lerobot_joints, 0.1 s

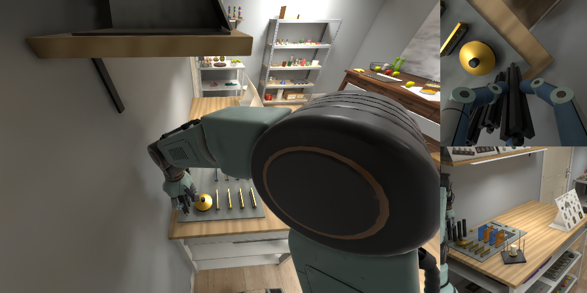R joints -42 19 101 -7 54 -58, 349 322 142, 0 1 -100, -24 97 1, 18, tips 0 -16 146, 16 8 147, -15 8 147. Torso joints 260. Base. Head -5 41. Camera 57 204 657, 75 -6 -66, -8 -100 0
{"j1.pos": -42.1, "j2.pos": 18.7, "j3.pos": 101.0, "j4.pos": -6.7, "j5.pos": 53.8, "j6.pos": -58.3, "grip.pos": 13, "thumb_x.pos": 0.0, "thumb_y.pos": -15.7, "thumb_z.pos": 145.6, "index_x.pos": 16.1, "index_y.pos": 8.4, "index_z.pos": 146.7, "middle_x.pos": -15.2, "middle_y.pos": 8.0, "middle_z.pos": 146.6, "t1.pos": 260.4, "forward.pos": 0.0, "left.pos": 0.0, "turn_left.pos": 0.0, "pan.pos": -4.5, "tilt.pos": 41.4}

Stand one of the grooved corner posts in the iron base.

{"j1.pos": -39.1, "j2.pos": 13.6, "j3.pos": 101.6, "j4.pos": -5.9, "j5.pos": 57.9, "j6.pos": -59.1, "grip.pos": 2, "thumb_x.pos": 0.0, "thumb_y.pos": -9.4, "thumb_z.pos": 142.8, "index_x.pos": 2.1, "index_y.pos": 3.4, "index_z.pos": 139.7, "middle_x.pos": -2.2, "middle_y.pos": 2.0, "middle_z.pos": 139.6, "t1.pos": 260.5, "forward.pos": 0.0, "left.pos": 0.0, "turn_left.pos": 0.0, "pan.pos": -4.5, "tilt.pos": 41.4}
